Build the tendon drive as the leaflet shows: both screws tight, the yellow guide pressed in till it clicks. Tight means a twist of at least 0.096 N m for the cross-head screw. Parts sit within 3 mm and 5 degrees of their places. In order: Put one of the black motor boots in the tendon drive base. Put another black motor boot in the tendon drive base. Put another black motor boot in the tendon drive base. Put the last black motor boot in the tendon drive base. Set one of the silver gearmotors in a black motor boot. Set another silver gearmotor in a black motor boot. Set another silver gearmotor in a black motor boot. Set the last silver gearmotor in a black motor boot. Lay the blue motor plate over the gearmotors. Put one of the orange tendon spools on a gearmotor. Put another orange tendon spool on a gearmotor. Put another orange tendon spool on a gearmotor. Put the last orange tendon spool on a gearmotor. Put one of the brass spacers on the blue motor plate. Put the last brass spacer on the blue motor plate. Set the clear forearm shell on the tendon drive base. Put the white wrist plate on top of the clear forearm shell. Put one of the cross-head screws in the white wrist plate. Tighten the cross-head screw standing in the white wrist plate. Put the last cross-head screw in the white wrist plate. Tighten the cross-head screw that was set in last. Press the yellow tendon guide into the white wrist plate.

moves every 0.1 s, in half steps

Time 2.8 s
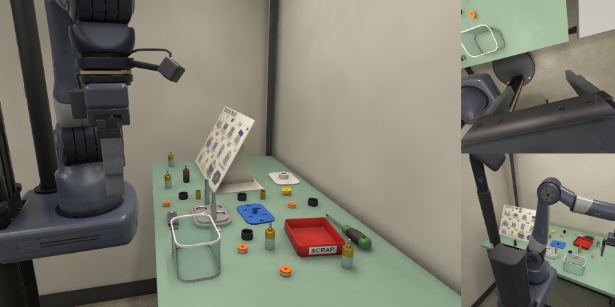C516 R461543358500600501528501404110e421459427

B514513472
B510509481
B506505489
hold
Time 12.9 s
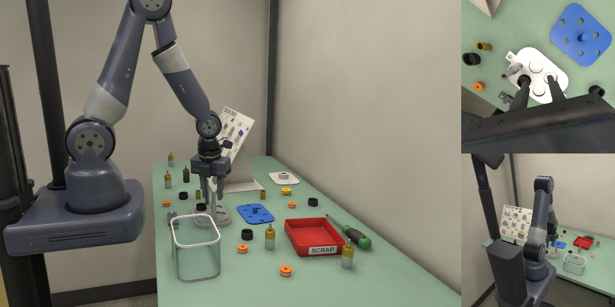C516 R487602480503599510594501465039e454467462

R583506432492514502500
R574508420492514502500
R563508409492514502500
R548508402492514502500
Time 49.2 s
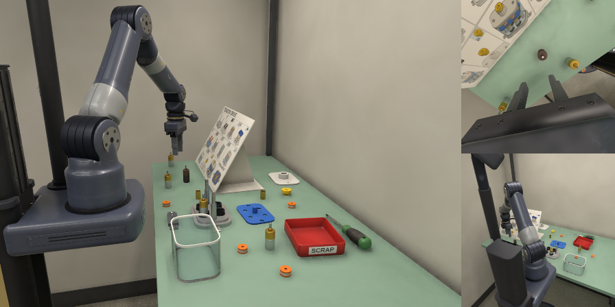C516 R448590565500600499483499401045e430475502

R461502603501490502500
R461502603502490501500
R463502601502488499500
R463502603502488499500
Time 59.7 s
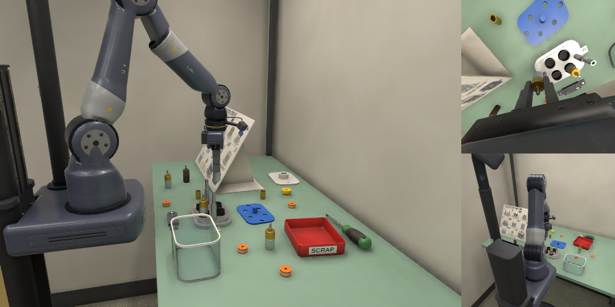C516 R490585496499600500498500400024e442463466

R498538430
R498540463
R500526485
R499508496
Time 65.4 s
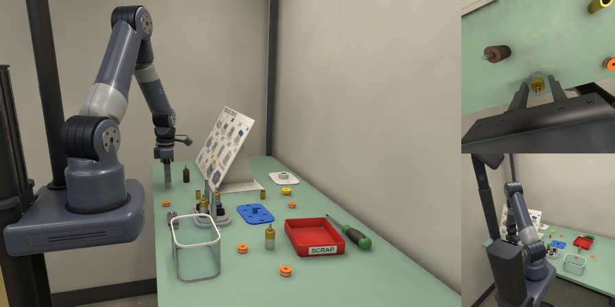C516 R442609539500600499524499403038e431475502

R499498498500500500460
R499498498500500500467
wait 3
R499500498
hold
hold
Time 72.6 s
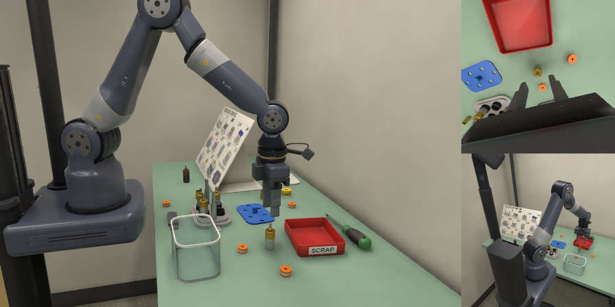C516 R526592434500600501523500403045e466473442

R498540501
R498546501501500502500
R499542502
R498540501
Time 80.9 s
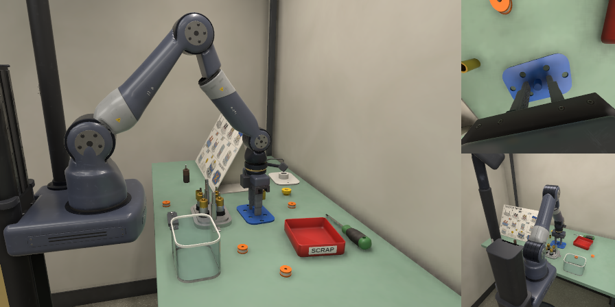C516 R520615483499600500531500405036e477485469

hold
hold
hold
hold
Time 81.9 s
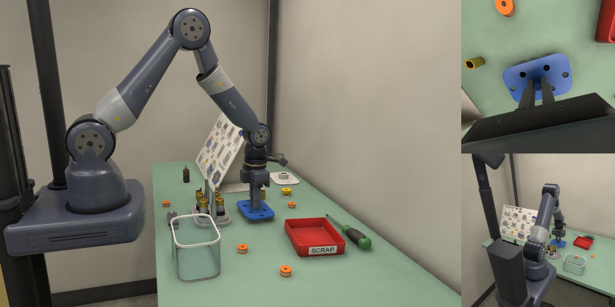C516 R519609483499600500530500405015e473481468

R470406496500504500500
R450408493500504500500
R433418489500504500500
R418436489500504500500
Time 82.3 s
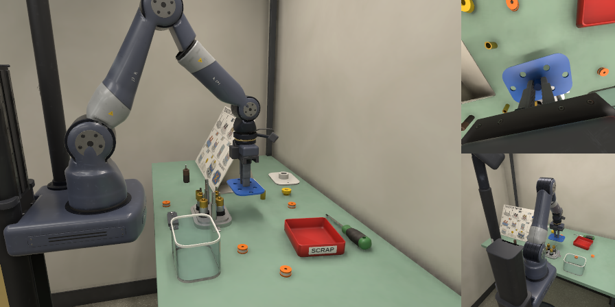C516 R510591482500600500527500404015e456469464

R408452487
R403464487501504502500
R408476487
R436500492
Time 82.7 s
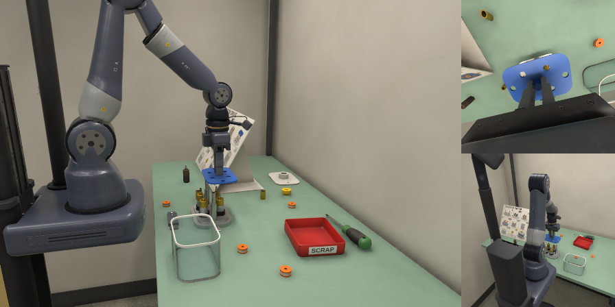C516 R490582479500600500525500403015e438461459

R465520495500502500500
R487518497
hold
hold
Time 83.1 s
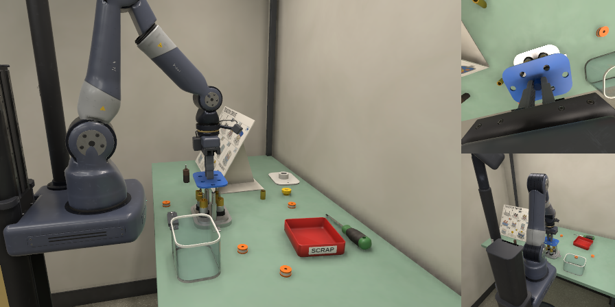C516 R485585479500600500524500403015e437460459

hold
R499514498
R499528498
R499526498
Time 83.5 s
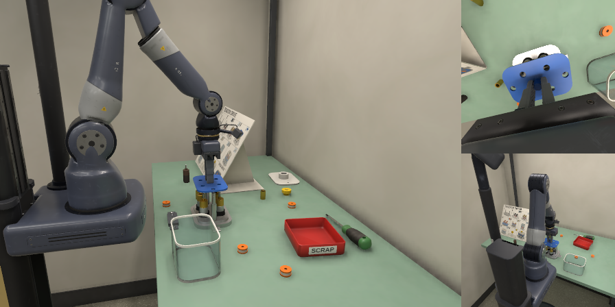C516 R485589479500600500524500403015e440461460

R500518500
hold
R499502498
hold
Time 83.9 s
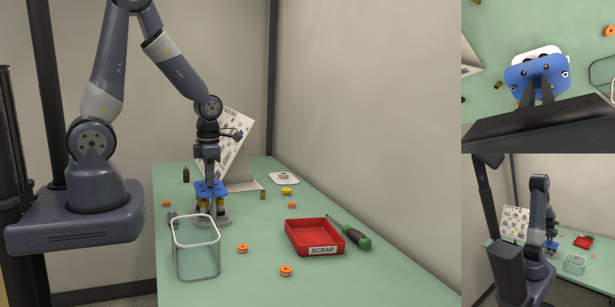C516 R485591479500600500524500403015e442462461

hold
R499510498
R499520498
R500522500
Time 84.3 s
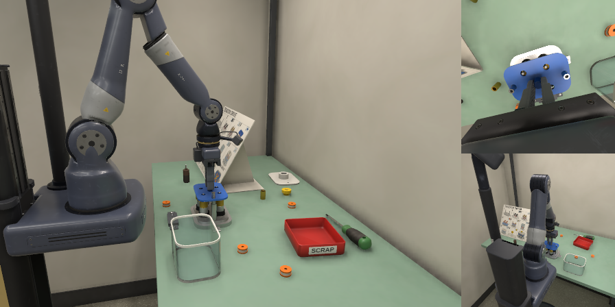C516 R485594479500600500524500403015e444463462

R498518501
R498516499
R499512498
R500506500
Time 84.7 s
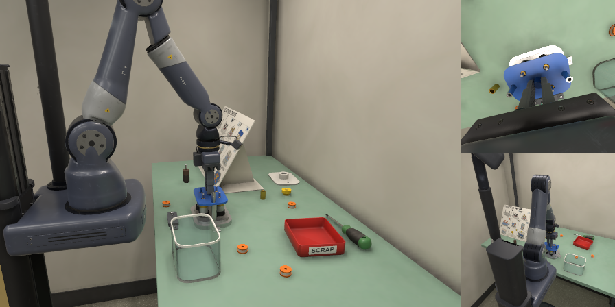C516 R485597479500600500524500403015e447464463

hold
hold
R500506500500500500510
R500506500500500500507
hold
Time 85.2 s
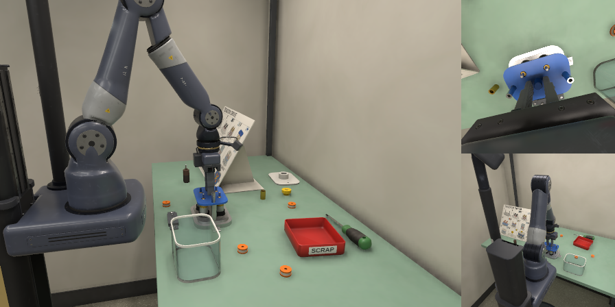C516 R485598479500600500524500403022e448465463

hold
R499482498
R501450496
R513440478
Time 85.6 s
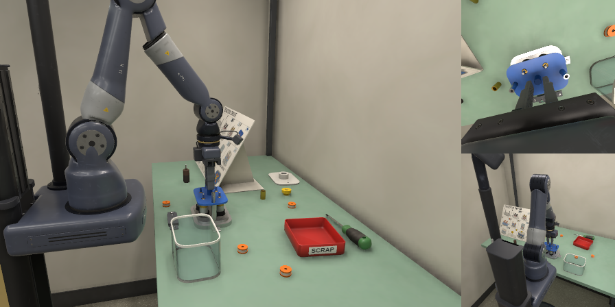C516 R486591478500600500524500403022e444463462

R533456446
R551484420500500500524
R558506408
R560518405498500501500
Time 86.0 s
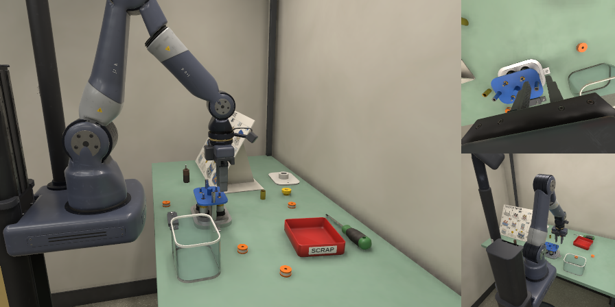C516 R496589462500600501524501403038e444462455

R561522403
R561522405
R561522405
R560522405
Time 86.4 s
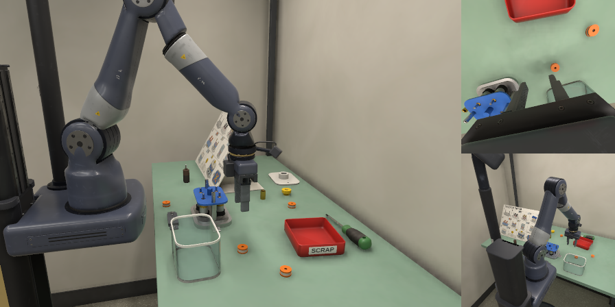C516 R510593441499600501524501403046e456467447

R559522403
R560522405
R561524403
R561524405
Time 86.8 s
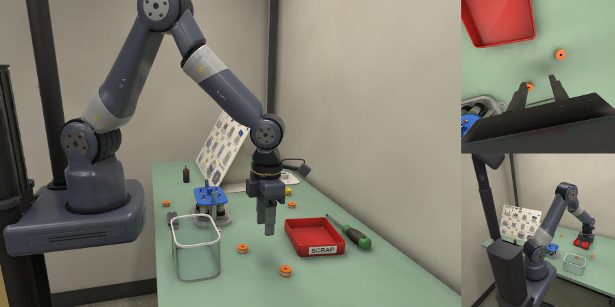C516 R523598421499600501524501403046e467475436

R559524410499502498500
R547530427
R526538458
R512532482
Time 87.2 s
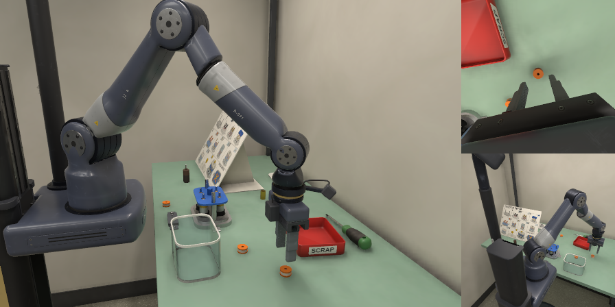C516 R531605408500600501523501403046e476485427

R503514495
R498502499
hold
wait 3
R499498502
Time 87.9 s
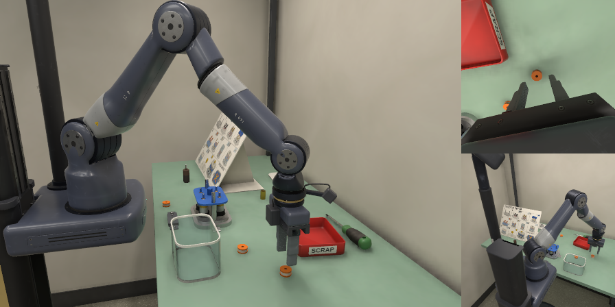C516 R531606408500600500523500403046e477486427

hold
hold
hold
R499524502
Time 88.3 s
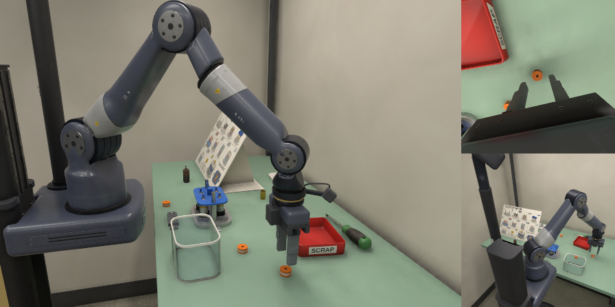C516 R531607408500600500523500403046e477486427

R499548504501500502500
R499552504
R501538502
R498522501
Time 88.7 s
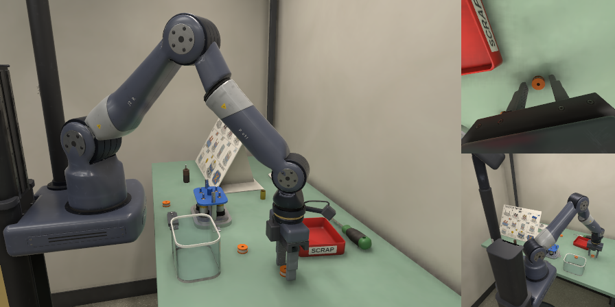C516 R532617409499600501523501403046e482492426

R498506501
hold
R498498501500500500460
R498498501500500500460
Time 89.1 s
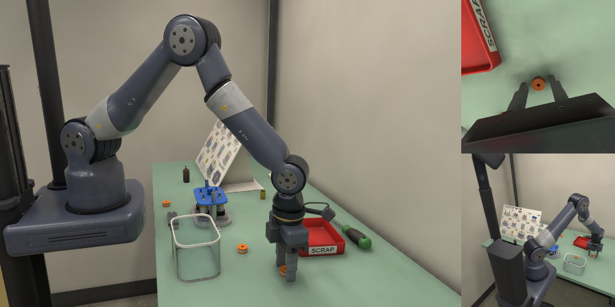C516 R531617409499600501523501403040e482492426

R500498500500500500460
R500498500500500500464
hold
hold
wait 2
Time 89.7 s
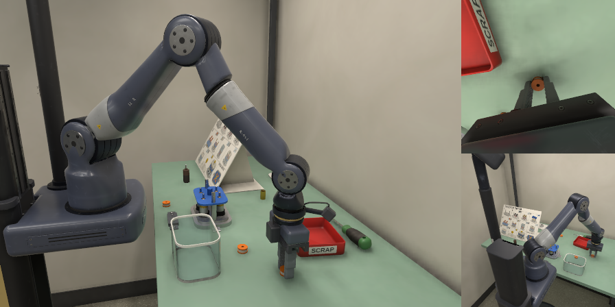C516 R532617409499600501523501403025e482492426

R497468503
R493436506
R480418524
R466420544
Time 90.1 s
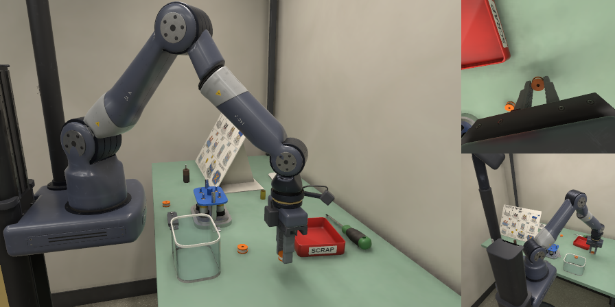C516 R530606411499600501523501403025e476485429

R452436567
R441458580500500500500
R436472587
R436476587
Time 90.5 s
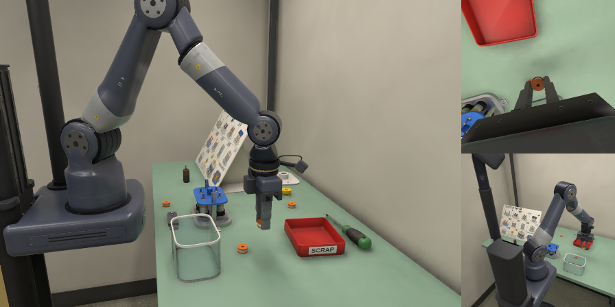C516 R518595427500600500524500403025e464473439

R436478587
R435478588
R435478588
R436476587
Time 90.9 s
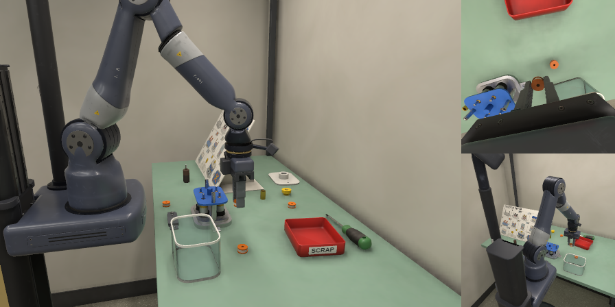C516 R504591446500600500523500403025e452465448

R436476587
R435478590502498501500
R437478589
R437478589
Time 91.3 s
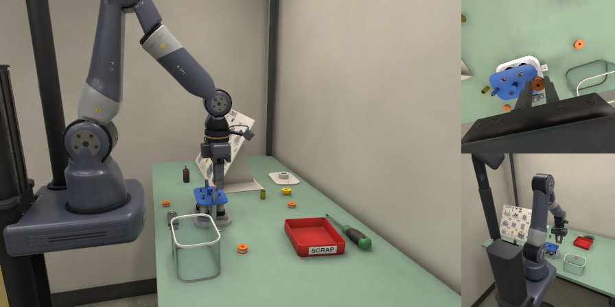C516 R491586465500600500524500403025e440461455

R437478589
R441484582
R458504559
R477524531
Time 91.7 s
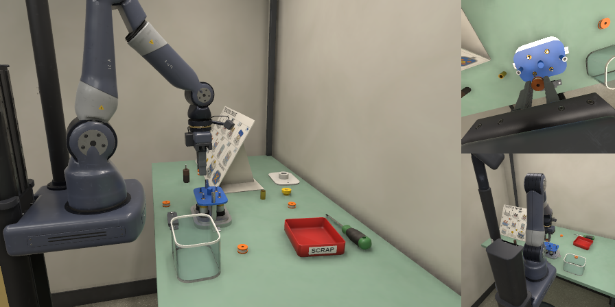C516 R479583482500600499524499403025e431459458

R493522512
hold
R500498500500500500500
hold
